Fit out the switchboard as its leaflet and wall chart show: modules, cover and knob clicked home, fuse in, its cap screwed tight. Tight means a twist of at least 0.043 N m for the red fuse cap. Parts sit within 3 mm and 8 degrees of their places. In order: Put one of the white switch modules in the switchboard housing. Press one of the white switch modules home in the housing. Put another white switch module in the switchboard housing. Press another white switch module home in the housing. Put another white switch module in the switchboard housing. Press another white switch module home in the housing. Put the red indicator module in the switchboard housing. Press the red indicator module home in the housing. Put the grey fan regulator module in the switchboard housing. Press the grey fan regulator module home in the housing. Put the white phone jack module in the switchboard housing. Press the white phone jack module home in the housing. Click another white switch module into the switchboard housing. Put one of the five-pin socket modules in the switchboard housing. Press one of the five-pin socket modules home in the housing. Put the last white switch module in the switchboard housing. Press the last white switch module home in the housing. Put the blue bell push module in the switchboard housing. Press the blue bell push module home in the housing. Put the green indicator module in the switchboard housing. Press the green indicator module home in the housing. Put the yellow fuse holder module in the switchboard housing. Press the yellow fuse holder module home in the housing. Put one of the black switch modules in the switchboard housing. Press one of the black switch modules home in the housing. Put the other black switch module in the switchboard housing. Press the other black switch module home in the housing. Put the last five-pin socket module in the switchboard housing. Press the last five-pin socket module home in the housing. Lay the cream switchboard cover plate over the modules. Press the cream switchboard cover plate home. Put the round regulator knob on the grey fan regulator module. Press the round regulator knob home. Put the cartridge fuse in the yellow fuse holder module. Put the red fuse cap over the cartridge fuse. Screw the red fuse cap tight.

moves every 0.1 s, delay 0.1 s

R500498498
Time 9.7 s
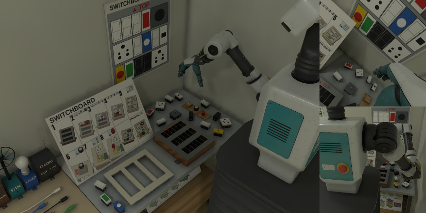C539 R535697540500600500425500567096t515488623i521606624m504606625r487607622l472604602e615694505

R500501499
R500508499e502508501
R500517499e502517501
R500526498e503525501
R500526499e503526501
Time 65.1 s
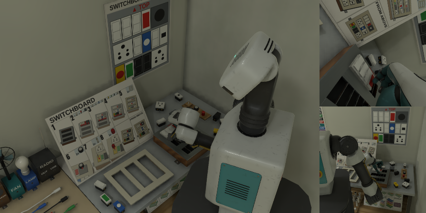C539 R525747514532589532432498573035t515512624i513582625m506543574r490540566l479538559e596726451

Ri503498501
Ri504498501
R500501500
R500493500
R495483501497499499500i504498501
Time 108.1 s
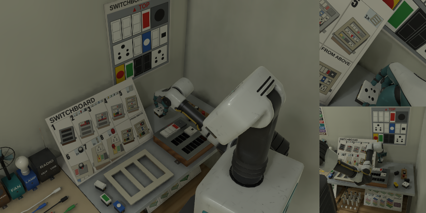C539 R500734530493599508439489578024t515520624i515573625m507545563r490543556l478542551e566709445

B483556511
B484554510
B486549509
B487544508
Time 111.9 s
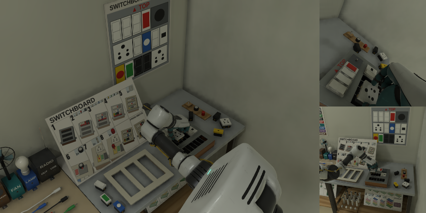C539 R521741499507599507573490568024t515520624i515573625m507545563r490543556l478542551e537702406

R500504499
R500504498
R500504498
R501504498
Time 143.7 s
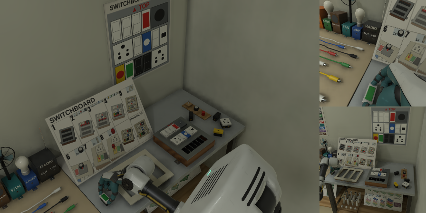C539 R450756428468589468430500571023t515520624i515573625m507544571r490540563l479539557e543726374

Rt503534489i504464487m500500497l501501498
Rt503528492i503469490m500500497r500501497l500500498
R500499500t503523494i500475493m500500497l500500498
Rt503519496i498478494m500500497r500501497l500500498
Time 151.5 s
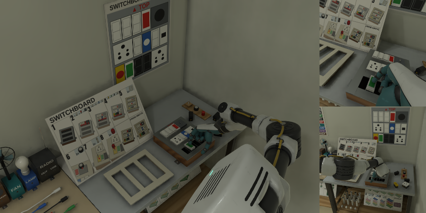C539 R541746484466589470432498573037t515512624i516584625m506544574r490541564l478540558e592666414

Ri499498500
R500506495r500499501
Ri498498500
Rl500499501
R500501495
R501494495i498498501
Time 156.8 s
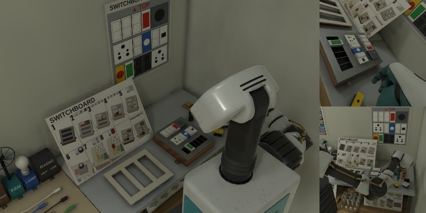C539 R569738521500600500404500527036t515512624i515581626m506544574r490540566l478539560e615694441

R501501500
R503505500
R503514500
R503522500
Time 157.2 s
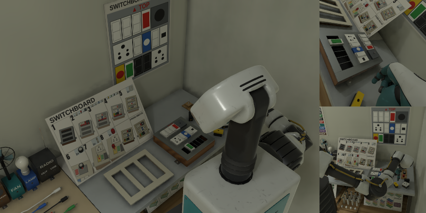C539 R569740521500600500404500527036t515512624i515581626m506544574r490540566l478539560e615694441

R502522500
R501518500
R500510499
hold
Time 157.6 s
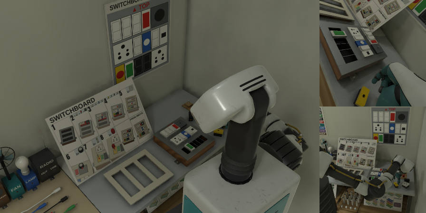C539 R570748522500600500404500527036t515512624i515581626m506544574r490540566l478539560e612698440

hold
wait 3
R500497499
hold
hold
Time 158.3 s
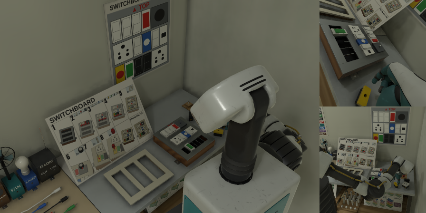C539 R570750522500600500404500527036t515512624i515581626m506544574r490540566l478539560e611698440

hold
R499501500
R499504500500499500500
R499508499
R500510499
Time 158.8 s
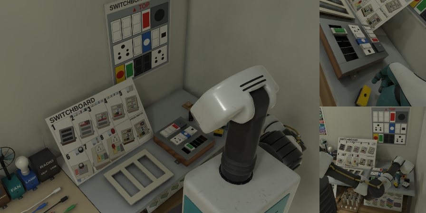C539 R570750522500600500404500527036t515512624i515581626m506544574r490540566l478539560e610699440

R500510499
R500507499t499506500i500495500
R500504498t499511500
R499502498t500505500i500495500
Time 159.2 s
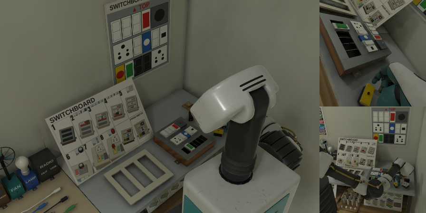C539 R570755522500600500404500526031t515515624i515578626m506544574r490540566l478539560e608700440

Rt500504500i500494500
Rt501507499i501490499r500500499l501501499
Rt502526494i503474493m500500497r500500497l501501498
Rt504541485i506460484l501500497
Rt504542484i506460483m500500497r500500497l501500497
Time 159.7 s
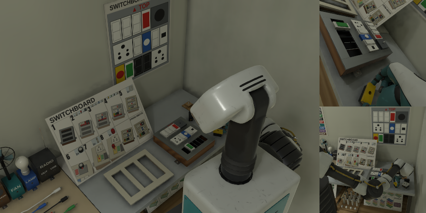C539 R570756522500600500404500526025t515519624i515574625m506544573r490540565l479539559e608700440

Rt504540485i506461484m500500497r500500497
Rt504536488i504464487m500500497r500500497l500500498
R500492499t504530491i503470490m500500497r500500497l500500498
R500482499t504524493i502475493m500500497r500500497l500500498
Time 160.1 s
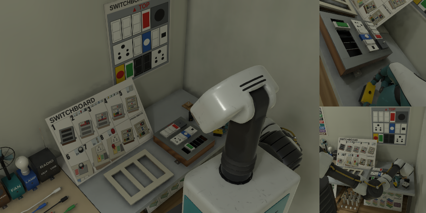C539 R570756522500600500404500526023t514520624i517574626m506544569r490540561l479539555e608700440

R498469497500501500500t503520495i499480495m500500497r500501497l500501498
R493458492500503500500t503517496i499483496m500500497l500501498
R485457485500506500500t502516497i500484497m500500497r500501498l500501498
R475466476500509500500t501515497i502485497m500501498r500501498
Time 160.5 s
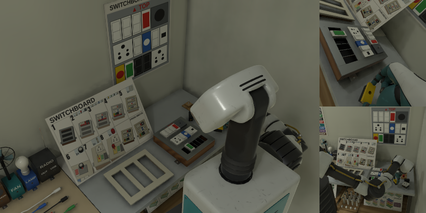C539 R569743521500600500404500529024t516520624i514574625m506544565r490541558l478540553e616696439

R466480468500513501500t501518496i503482496m500501498r500501499l500501499
R459491463500515501500t501521495i503480495r500501499l500501499
R456497460500516500500t501524494i503476494r500502499
R454499458499517500500t502527493i504474493
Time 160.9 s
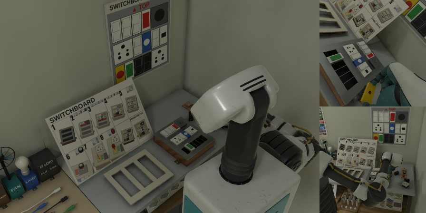C539 R557737510500600500410500543025t516520624i515574625m506545563r490541556l478541551e621697434

R454499458500518500500
R456498461500517500500
R462499466500515500500
R468501471500512500500
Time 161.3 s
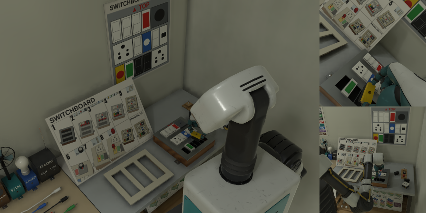C539 R537737493500600500424500565024t515520624i516574626m506545562r490543556l478542551e600720419

R477506479500509500500t502525494
R486510488
R495509495500502499500i502476493
R499505498t502524494
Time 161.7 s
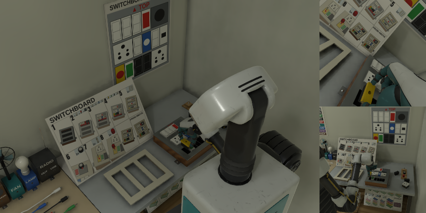C539 R529739486499600500431499573024t515520624i516574626m506545562r490543556l478542551e587727410

Rt502523494i501477494
hold
hold
Rt502522495i504479495
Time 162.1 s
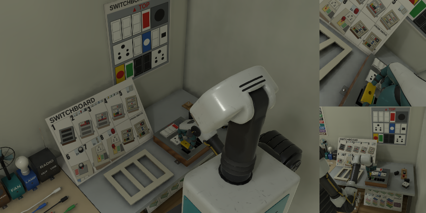C539 R529741485500600500432500573025t515520624i514574625m506545562r490543556l478542551e585728409

Rt501520495i503480495
R498499500t501519496i503481496
Rt501520496
Rt501521495i503480495
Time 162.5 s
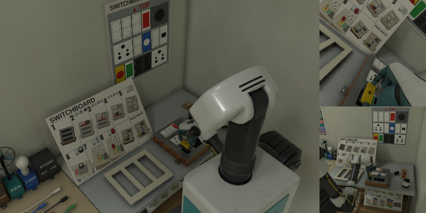C539 R529741485500600500432500573025t516520624i514574625m506545562r490543556l478542551e585728409

hold
hold
R500498499499500501500t501523495i503478495
R502498499t501524494i503477494
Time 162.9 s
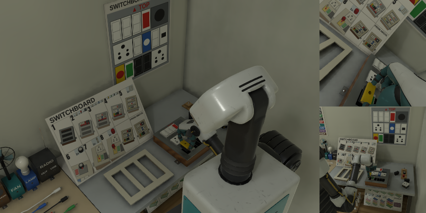C539 R529741486500600500432500573025t515520624i515574625m506545562r490543556l478542551e585728409

R502500499499500501500
R501502499
R500504499
R499505499
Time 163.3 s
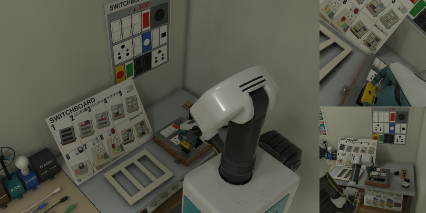C539 R530741486499600499432500573024t515520624i515574625m506545562r490543556l478542551e587727410

R500505500
R501504501
R501503501t502523494
R500504500
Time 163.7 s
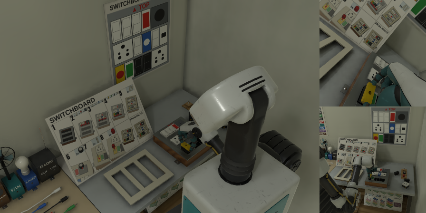C539 R530744486499600499432500573024t515520624i515574625m506545562r490543556l478542551e588727409

R499504499
R499505498
R499505499
R499507499t503525494
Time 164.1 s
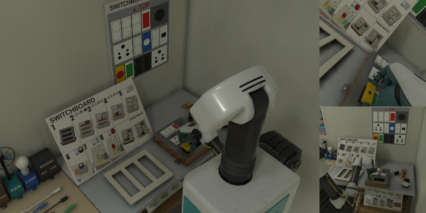C539 R530746486499600499432500573025t515520624i515574625m506545562r490543556l478542551e588728408

R499505500
R499504499
hold
hold
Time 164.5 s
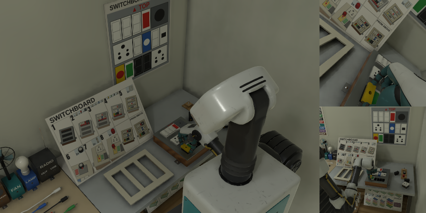C539 R530747486498600499432500573024t515520624i515574625m506545562r490543556l478542551e588728407

hold
R500500499t501515497i501486497
R500499500t500502500i500497500
R500498500t500498500i500502500
R499496500t500496500i500503500
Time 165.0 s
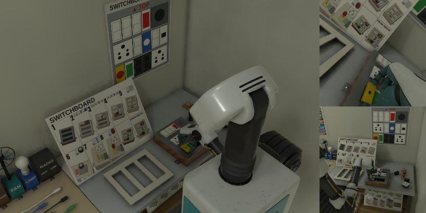C539 R530747486499600499432500573026t515518624i515575626m506545562r490543556l478542551e588728407

R499491499t500493500i500507500m500499502r500499501l500499501
R501486497i500506500m500499506r500499502
R511488487t500497500i500503500m500498507r500498506l501498505
R520495477501500499500m500499507r500499504l501499504
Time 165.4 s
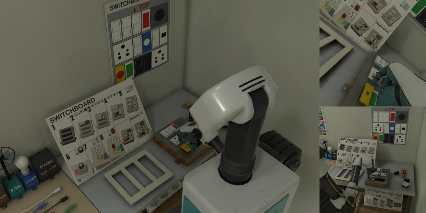C539 R532744484499600499432500573036t515512624i515582626m506543568r490541558l478540553e591727408

R518506480m500500506
R508515489r500498503l501499503
R501517497r500498503
R500517498r500499503
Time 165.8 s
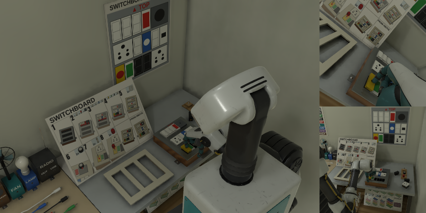C539 R536746479498600501432498573036t515512624i514583625m506543574r491540562l479539557e598726403

R500516498498500498500l500500502
Ri502496500r500501501
Rr500501501
R501510499i503498501r500501501
